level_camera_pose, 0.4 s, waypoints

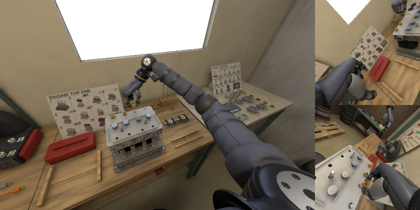R -125 343 423, 0 100 0, -89 0 -45, 6, tips 16 31 124, 16 58 125, 7 46 63, -10 43 56, -22 42 51. L -506 272 154, 0 100 -1, -3 -1 -100, 43, tips 15 -7 125, 15 -87 126, 6 -43 74, -10 -40 66, -22 -39 60. Base. Head -23 39. Camera 623, 0 63 78, 100 0 0
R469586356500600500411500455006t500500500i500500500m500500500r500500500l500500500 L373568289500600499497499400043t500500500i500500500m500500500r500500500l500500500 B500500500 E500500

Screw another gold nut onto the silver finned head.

R469591355500600500411500455000t500511497i502489497l501500500 L374568289500600499497499400042m500500499r500501499 E501500
